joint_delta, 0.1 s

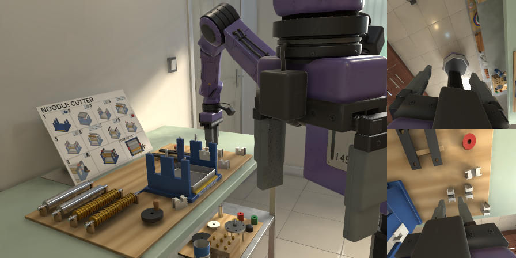R joints 151 33 -88 106 55 -56 -45, 77 -669 82, 0 0 -100, -84 -53 0, 32. L joints 151 32 51 96 -8 -107 80, 461 158 317, 0 0 -100, 0 -100 0, 94. Torso joints 743. Base. Camera 673 349 456, -44 -86 -26, -89 46 -4

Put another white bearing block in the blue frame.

R496541524495503549480500 B500500500
